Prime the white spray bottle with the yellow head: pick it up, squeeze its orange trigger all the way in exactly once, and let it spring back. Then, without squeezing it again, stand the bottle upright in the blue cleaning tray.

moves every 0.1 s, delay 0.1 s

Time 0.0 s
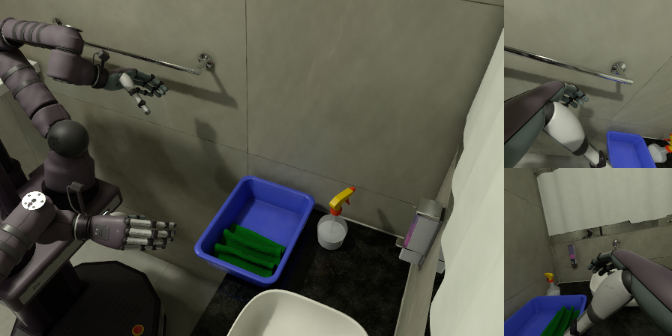C543 R440704419571553546569457442114t515476637i521609641m504609641r487610636l472611618e345685325 L431672506575563480483489402114t515524637i521391641m504391641r487390636l472389618e311646544

hold
Lm500502500
Li498500500m500520499r500512501l500503502
Li496500500m500553482r501549491l498528508
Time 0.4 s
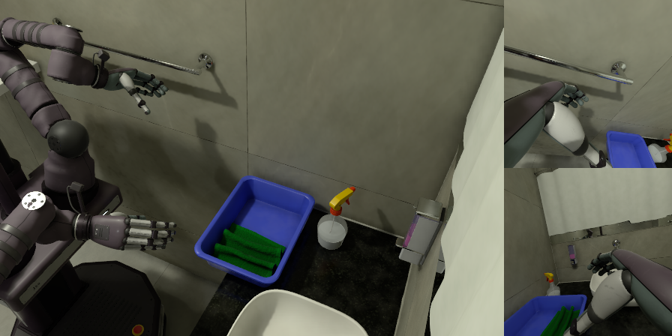C543 R440704419571553546569457442114t515476637i521609641m504609641r487610636l472611618e345685325 L431672506575563480483489402114t515524637i521391641m504392640r487390636l472389618e311646544

Li495500500m502566459r502571464l501567494
Li496500500m503550444r504561438l505576460
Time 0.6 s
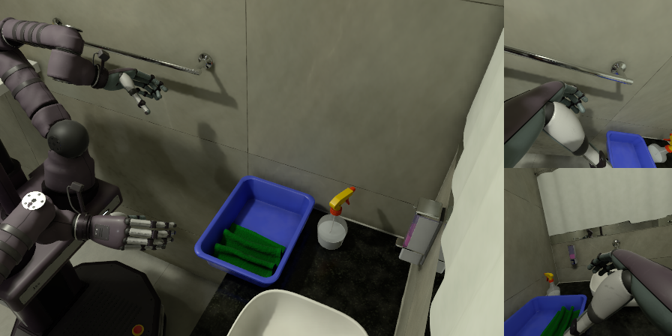C543 R440704419571553546569456442114t515476637i521609641m504609641r487610636l472611618e345685325 L431672506575563480483489402099t515524637i518391641m504429632r488423633l471406625e311646544

Lr503530450l507547439
Lr501506471l504513453
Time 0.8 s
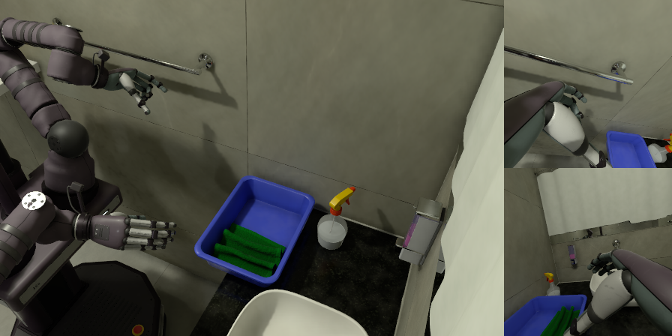C543 R440704419571553546569456442114t515476637i521609641m504609641r487610636l472611618e345685325 L431672506575563480483489402083t515525637i516391641m506463592r490467588l475467598e311646543

Lm500501494r500500490l502498483
Lt500499500i500501500l501499494
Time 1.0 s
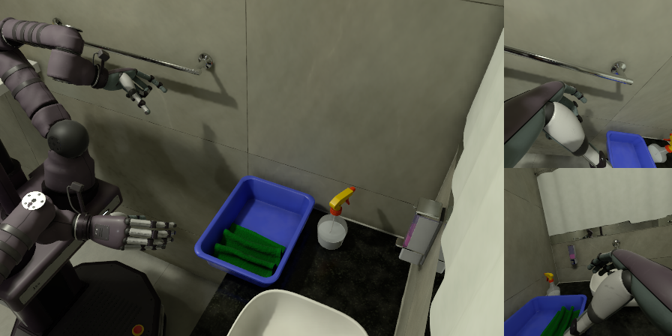C543 R440704419571553546569456442114t515476637i521609641m504609641r487610636l472611618e345685325 L431672506575563480483489402082t515525637i515391641m507465582r491468574l477469566e311646543

L502501499500501500500t500489502i500512500
L505503498500502501500t500494502i500507501m500500499r500500499
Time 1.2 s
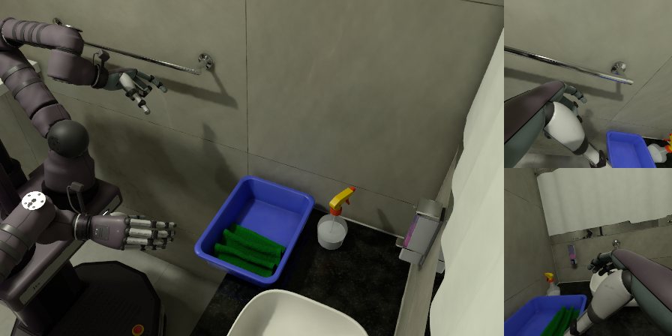C543 R440704419571553546569456442114t515476637i521609641m504609641r487610636l472611618e345685325 L431672506575563480483489402081t515525637i515391641m507465580r491468571l478469565e311646543

L512506495499505501500t500482506i500519502m500500496r500499497l500500497
L521510491498509502500t500497501i500503500m499500500r501500500l500499500
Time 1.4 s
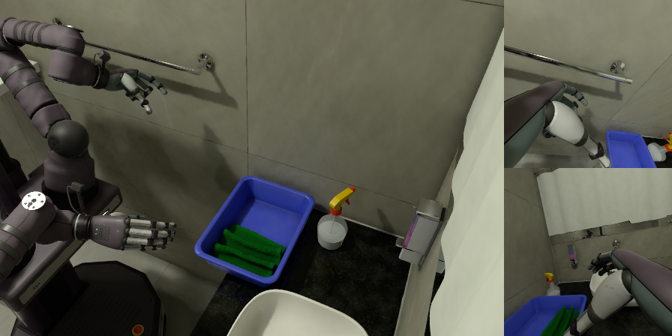C543 R440704419571553546569456442114t515476637i521609641m504609641r487610636l472611618e345685325 L432673506575563479482489402070t515517639i515399641m507465580r491468570l478469563e311646544

L532515486498513504500t500499499m500500501r500500501
L542519481498516505500l500500501
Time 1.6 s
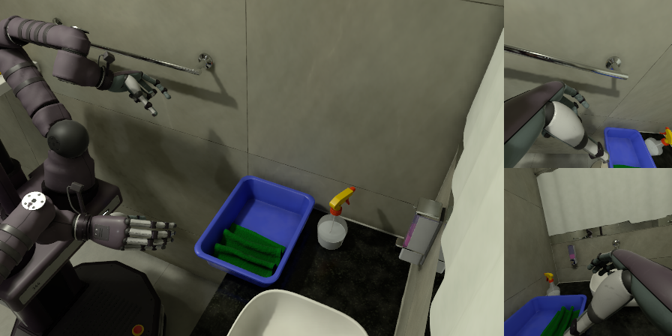C543 R440704419571553546569456442114t515476637i521609641m504609641r487610636l472611618e345685325 L435674504573564474477487404060t515511642i515406642m506465578r491468569l478468562e313645545

L551522477498518507500t500498501i500506500m501500500r500500499
L557523475498518507500t499500500i500500499m500500501r500500499
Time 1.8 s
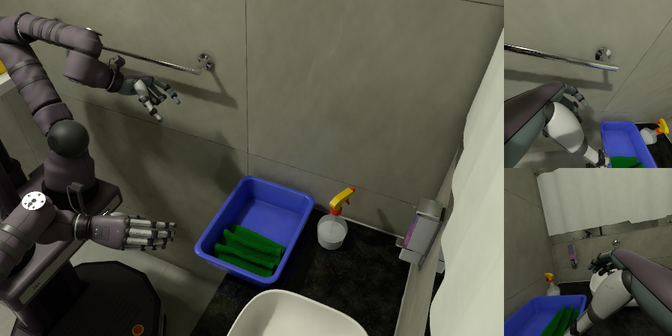C543 R440704419571553546569456442114t515476637i521609641m504609641r487610636l472611618e345685325 L442678500568566467469485406065t515514640i515403641m506465580r491468570l478468563e319641546

L561523474499517507500i500499500r501500500
L562523474500516507500t500501499r500500501
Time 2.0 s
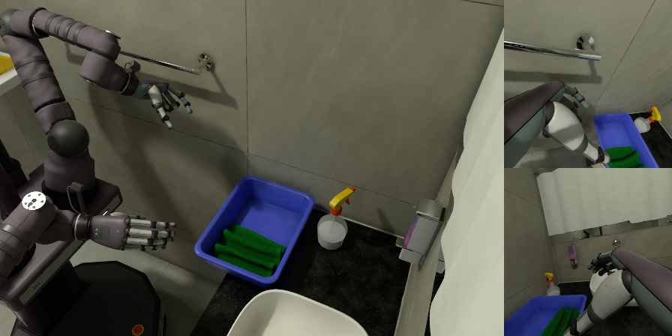C543 R440704419571553546569456442114t515476637i521609641m504609641r487610636l472611618e345685325 L451681496561568460460483410062t515512641i515406641m507465580r491468569l478468562e329636547

L564523474501514506500
L565523475502513506500m500500499
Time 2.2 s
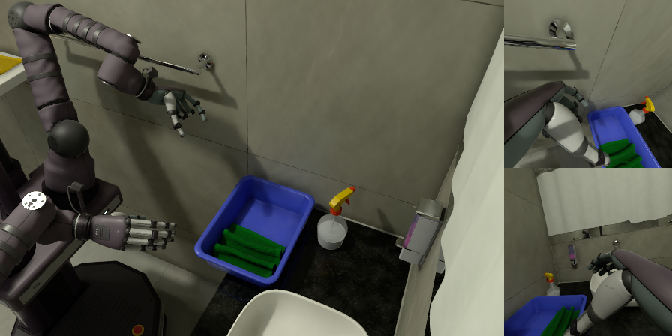C543 R440704419571553546569457442114t515476637i521609641m504609641r487610636l472611618e345685325 L460685491554571455453481414064t515513640i515403641m506465581r492468570l478468562e340630545

L565522476503511505500
L565522478503510504500
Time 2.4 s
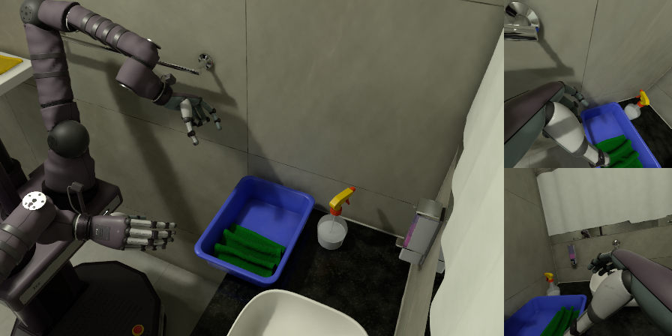C543 R440704419571553546569457442114t515476637i521609641m504609641r487610636l472611618e345685325 L471689487548573452447480417064t515513640i515403641m506465580r491468570l478468562e352625541

L565522479504509502500
L566523481504508501500
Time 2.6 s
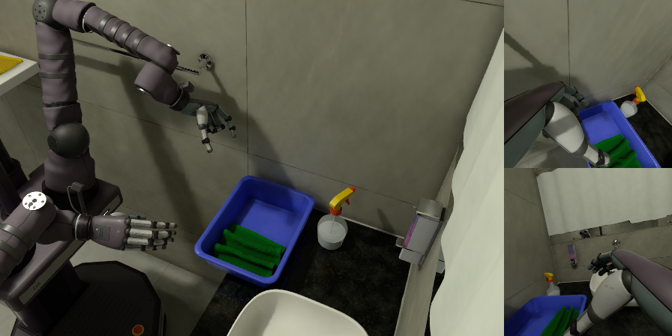C543 R440704419571553546569457442114t515476637i521609641m504609641r487610636l472611618e345685325 L481693483544575451444480420064t515513640i515403641m506465580r491468570l478468562e364621536

L566524483504506499500
L566525484504505498500
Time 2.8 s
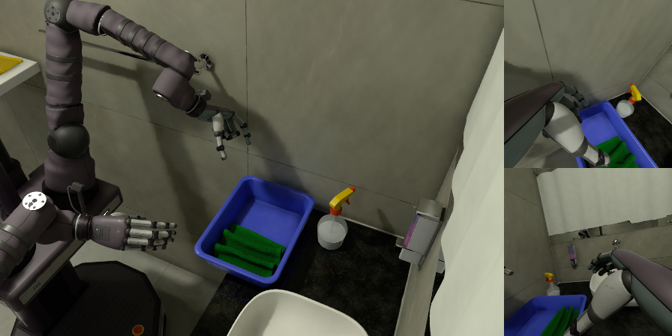C543 R440704419571553546569457442114t515476637i521609641m504609641r487610636l472611618e345685325 L491697480540577451440481422064t515513640i515403641m506465580r491468570l478468562e374619530

L565526486504505496500
L565527488504504495500
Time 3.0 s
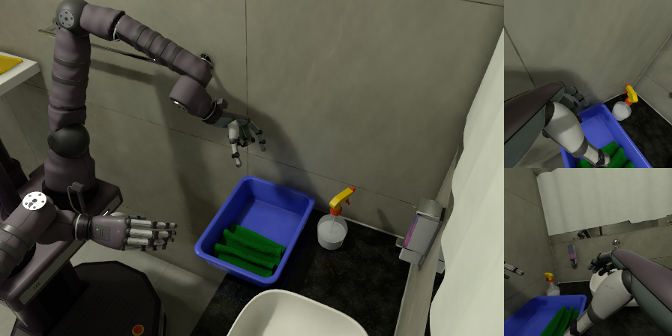C543 R440704419571553546569457442114t515476637i521609641m504609641r487610636l472611618e345685325 L502701477540578451438484424064t515513640i515403641m506465580r491468570l478468562e385619523

L564528490504504494500
L564530492504504493500
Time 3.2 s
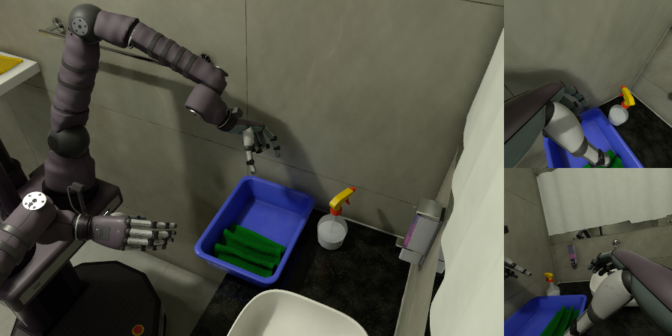C543 R440704419571553546569457442114t515476637i521609641m504609641r487610636l472611618e345685325 L512706476540578452435487425064t515513640i515403641m506465580r491468570l478468562e394620516

L563532493504504491500
L562534494503504490500
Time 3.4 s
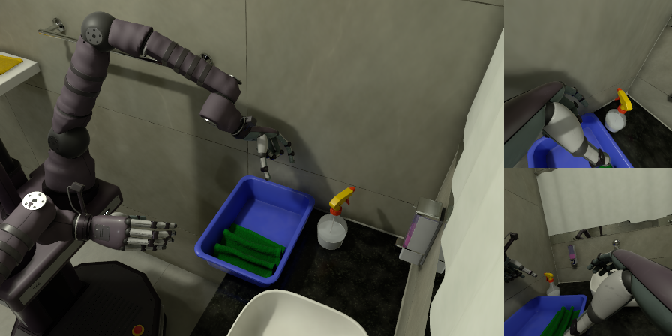C543 R440704419571553546569457442114t515476637i521609641m504609641r487610636l472611618e345685325 L522710474541578453433491426064t515513640i515403641m506465580r491468570l478468562e403623511

L560535493503505490500
L558537494503506490500
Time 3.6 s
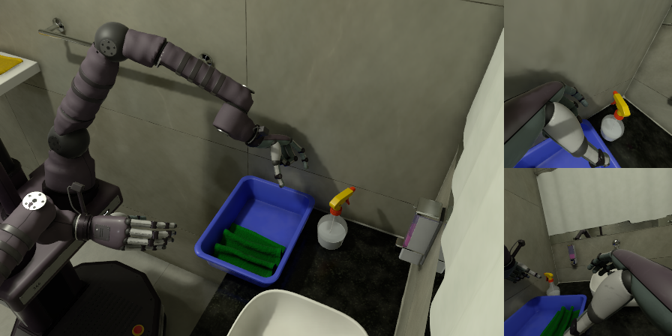C543 R440704419571553546569457442114t515476637i521609641m504609641r487610636l472611618e345685325 L533716473544576453431496428064t515513640i515403641m506465580r491468570l478468562e412627505

L552535493503507491500
L544532493502507492500
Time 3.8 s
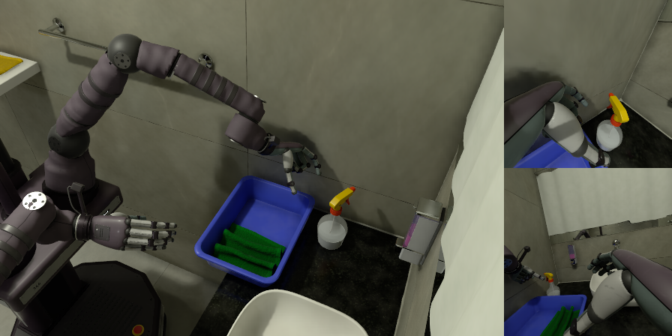C543 R440704419571553546569457442114t515476637i521609641m504609641r487610636l472611618e345685325 L542722472546575453428501430064t515513640i515403641m506465580r491468570l478468562e420633501

L533524494502505494500
L523517495501504496500
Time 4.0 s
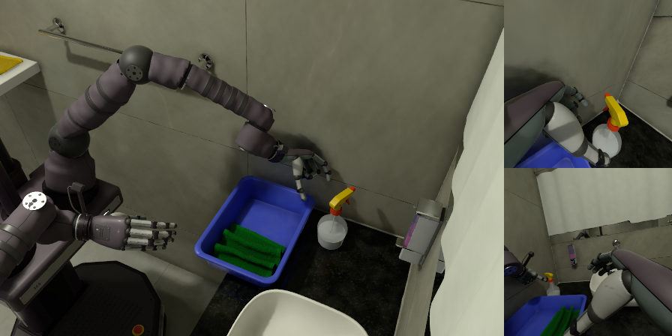C543 R440704419571553546569457442114t515476637i521609641m504609641r487610636l472611618e345685325 L549727471547574452425504433064t515513640i515403641m506465580r491468570l478468562e427639497

L514509497
L507504499500501498500
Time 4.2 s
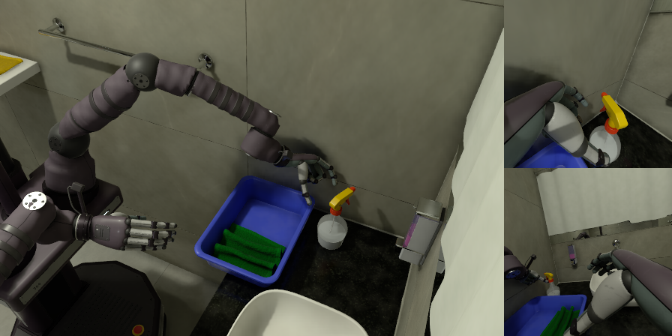C543 R440704419571553546569457442114t515476637i521609641m504609641r487610636l472611618e345685325 L553730470547573451424506435064t515513640i515403641m506465580r491468570l478468562e430643495

L503501499
hold
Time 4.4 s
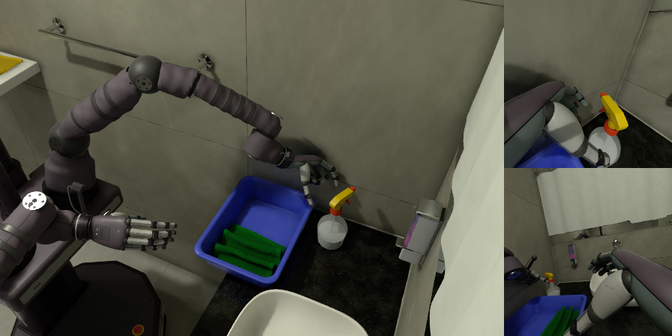C543 R440704419571553546569457442114t515476637i521609641m504609641r487610636l472611618e345685325 L554731470548573451424507436064t515513640i515403641m506465580r491468570l478468562e432645495

hold
hold
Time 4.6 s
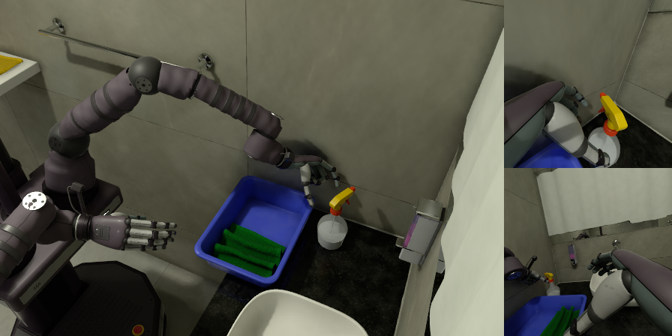C543 R440704419571553546569457442114t515476637i521609641m504609641r487610636l472611618e345685325 L554731469548573451424507436064t515513640i515403641m506465580r491468570l478468562e432645494

hold
hold
L498499500
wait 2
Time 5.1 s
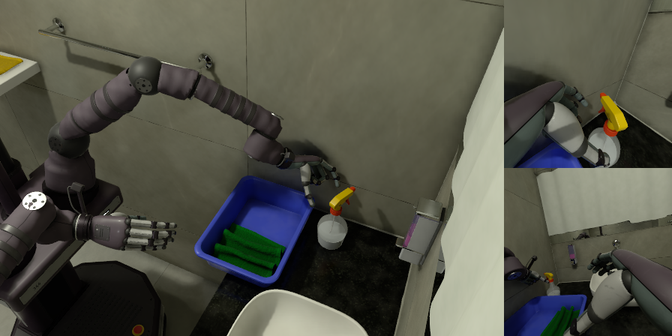C543 R440704419571553546569457442114t515476637i521609641m504609641r487610636l472611618e345685325 L554731469548573451424507436064t515513640i515403641m506465580r491468570l478468562e432645494

hold
L501499499t500496500i500504500
L504500496500501500500
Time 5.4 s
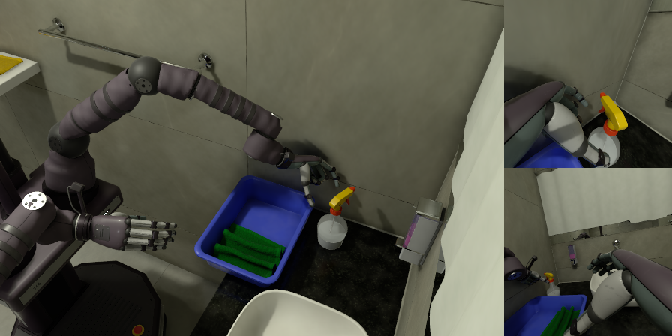C543 R440704419571553546569457442114t515476637i521609641m504609641r487610636l472611618e345685325 L554731469548573451424507436064t515513640i515403641m506465580r491468570l478468562e432645493

L511503492i500504500
L517506489t500497500i500504500
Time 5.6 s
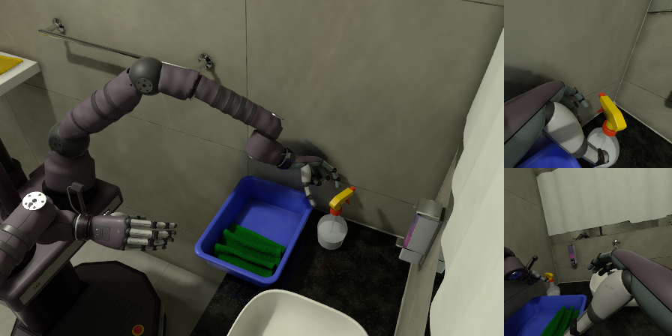C543 R440704419571553546569457442114t515476637i521609641m504609641r487610636l472611618e345685325 L555731469548573451424507436059t515509640i515406641m506465580r491468570l478468562e432645494

L520508487i500504500
L521508486t500497500
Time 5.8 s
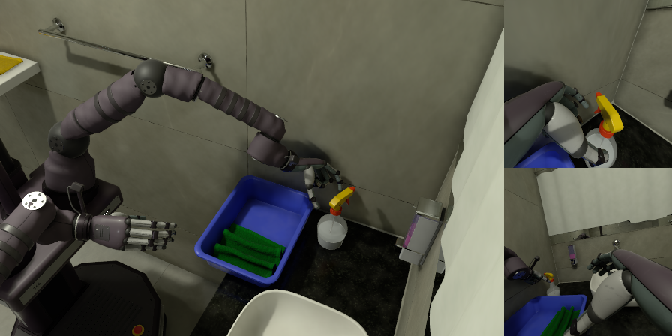C543 R440704419571553546569457442114t515476637i521609641m504609641r487610636l472611618e345685325 L558732467547573451423507436056t515508640i515408641m506465580r491468570l478468562e434648496

L517507488500500500500i500503500r500500499
L512505491t500489501i500513499m500500497r500500497l500499498
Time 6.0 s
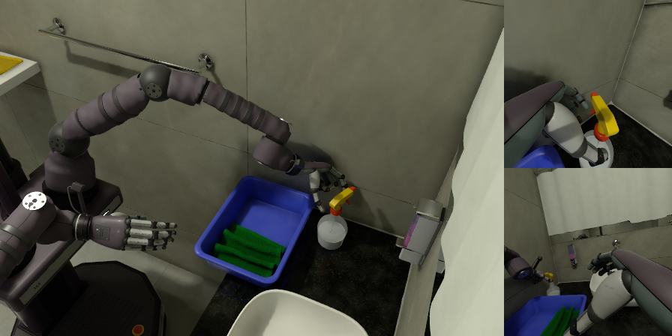C543 R440704419571553546569457442114t515476637i521609641m504609641r487610636l472611618e345685325 L561734464547573451423507436054t515507640i515410641m506465580r491468570l478468562e437652496

L507503495t500498500i500504499m501500500r500500499l499500500
Lt500501500i500497500m500500501r500500501l500500501
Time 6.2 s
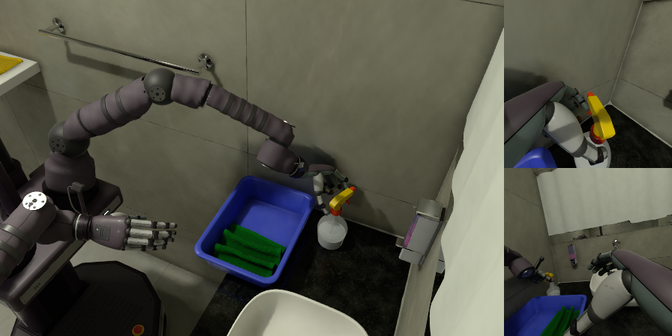C543 R440704419571553546569457442114t515476637i521609641m504609641r487610636l472611618e345685325 L563735463547573451423507436046t515502641i515416641m506465578r491468569l478468561e439655497

Lt500505499i500492500
Lt500503499i500494500
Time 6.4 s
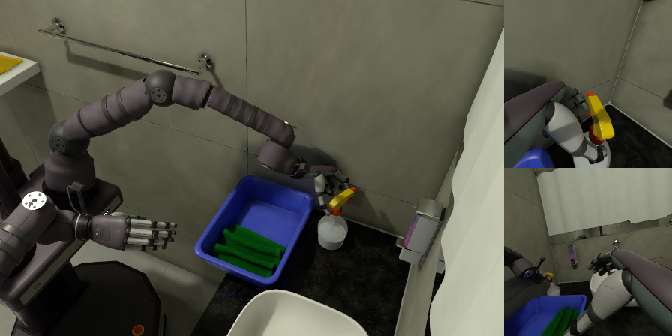C543 R440704419571553546569457442114t515476637i521609641m504609641r487610636l472611618e345685325 L564735463547573451423507436050t515504640i515412640m507465580r491468570l478468563e440656497

Li500498500
Li500501500
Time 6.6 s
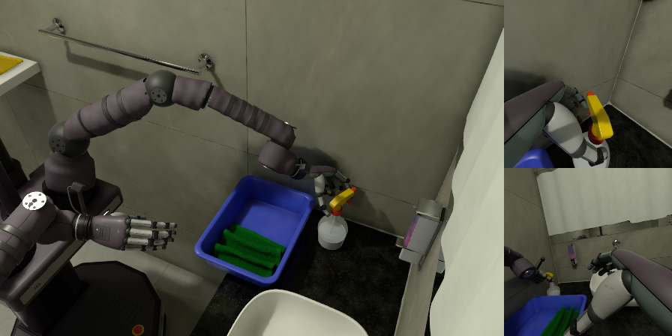C543 R440704419571553546569457442114t515476637i521609641m504609641r487610636l472611618e345685325 L564735462547573451423507436053t515505640i515409640m506465580r491468570l478468563e440656497

Lt500494500i500507500
Lt500488500i500512500
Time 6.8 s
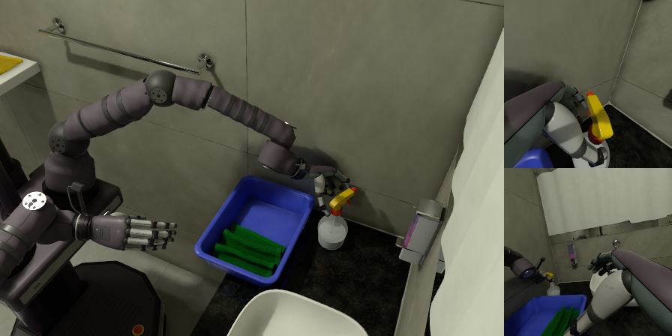C543 R440704419571553546569457442114t515476637i521609641m504609641r487610636l472611618e345685325 L564735462547573451423507436053t515505639i515410640m506465580r491468570l478468563e440656497

Lt500488500i500512500
Lt500490500i500499500
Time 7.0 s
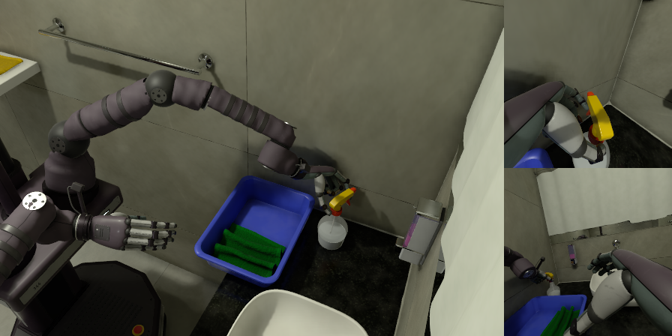C543 R440704419571553546569457442114t515476637i521609641m504609641r487610636l472611618e345685325 L564735463547573451423507436042t515498639i515416641m506465580r491468570l478468563e440656496

Lt500501501i500503500
Lt500498500i500508499m500500497r500500498l500500498
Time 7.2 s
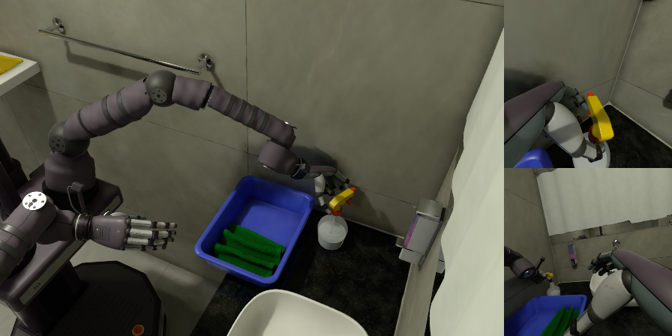C543 R440704419571553546569457442114t515476637i521609641m504609641r487610636l472611618e345685325 L564735463547573451423507436041t515496640i515414641m506465580r491468570l478468563e440656496

Lt500496500i500514498m500500496r500500496l500500497
Lt500493500i500511499m500500496l500500497
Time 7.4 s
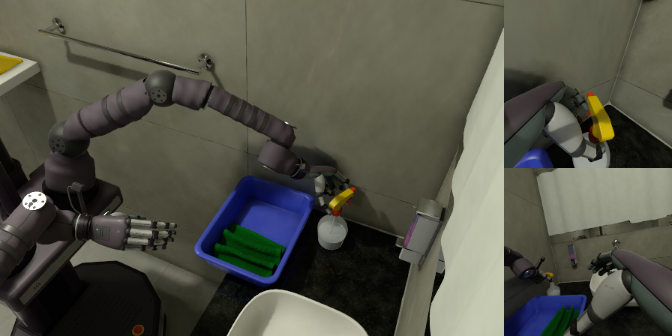C543 R440704419571553546569457442114t515476637i521609641m504609641r487610636l472611618e345685325 L564735463547573451423507436042t515498640i515417640m506465578r491468569l478468562e440656496

Lt500490500i500510499m500500496r500500496l500500497
Lm500500496r500499496l500499497
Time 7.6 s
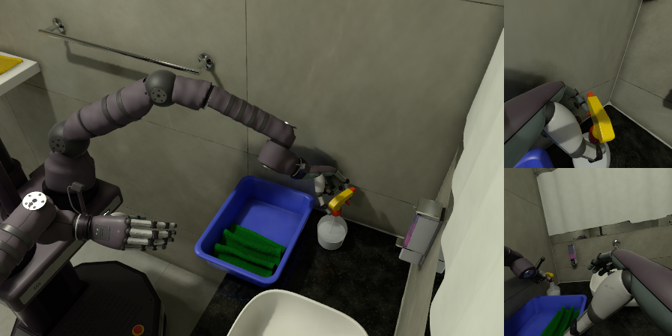C543 R440704419571553546569457442114t515476637i521609641m504609641r487610636l472611618e345685325 L564735463547573451423507436041t515498640i515418640m506465576r491468566l478468560e440656497

Li501510499m500500496l500499497
Lm500500496r500499497l500499497
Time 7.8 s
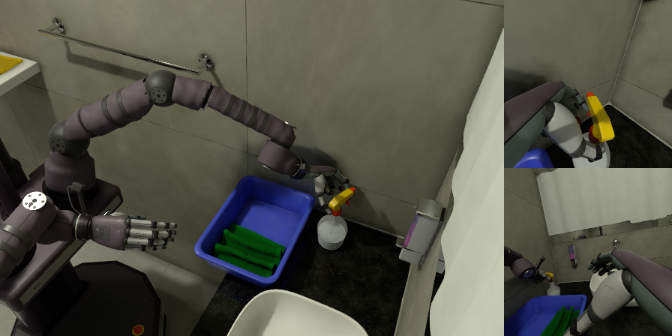C543 R440704419571553546569457442114t515476637i521609641m504609641r487610636l472611618e345685325 L564735463547573451423507436041t515497640i515418640m506465573r491467564l478468558e440656497

Lm500500496r500499497l500499497
hold
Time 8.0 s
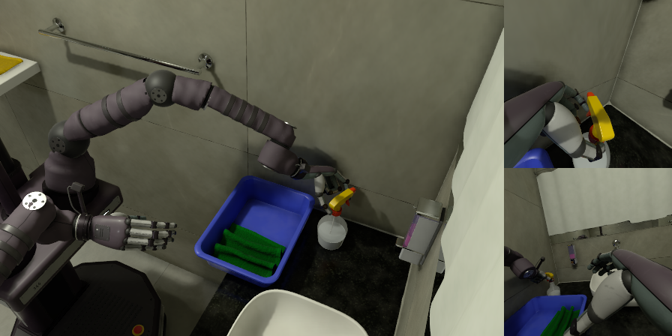C543 R440704419571553546569457442114t515476637i521609641m504609641r487610636l472611618e345685325 L564735462547573451423507436040t515497640i515418640m506465571r491467562l478467556e440656497

Lm500499497r500499497l500499497
L499498500
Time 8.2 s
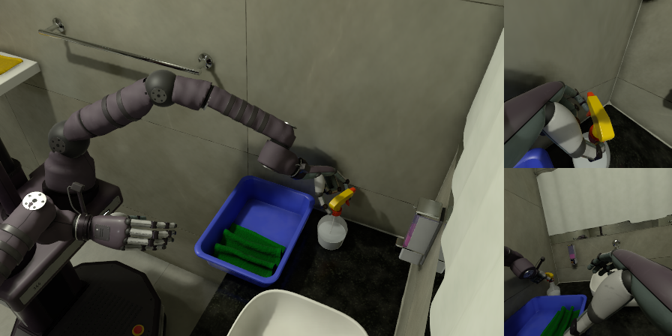C543 R440704419571553546569457442114t515476637i521609641m504609641r487610636l472611618e345685325 L564735463547573451423507436040t515497640i515418640m507465569r491466560l478466555e440656497

L499495500
L499490500m500498498r500498499l499499499
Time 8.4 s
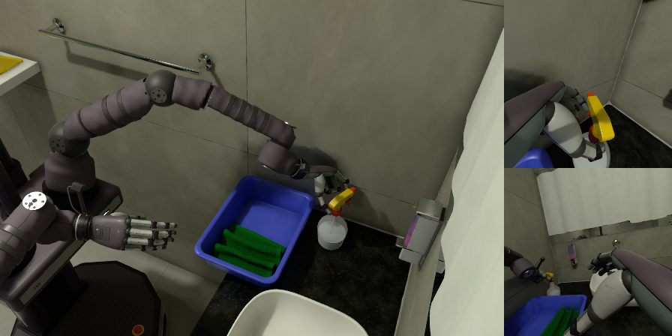C543 R440704419571553546569457442114t515476637i521609641m504609641r487610636l472611618e345685325 L564735463547573451423507436041t515497640i515418640m507464567r491465559l478466553e440656497

L499482500
L498472500500499500500e494490503
